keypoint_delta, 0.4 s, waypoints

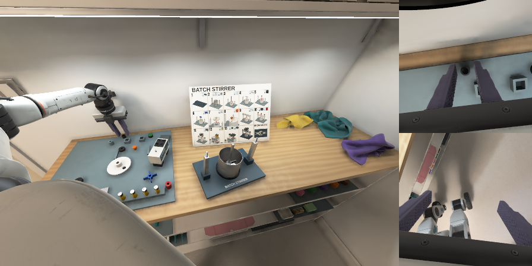R 393 229 6, 0 100 0, 53 0 -85, 128. L -420 471 558, -3 98 17, 98 0 19, 34. Base. Head 33 40. Camera 1358, 0 64 77, 100 0 0

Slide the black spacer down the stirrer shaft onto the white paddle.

R499500501 L498512500500500500500500500 B500500500 E498500
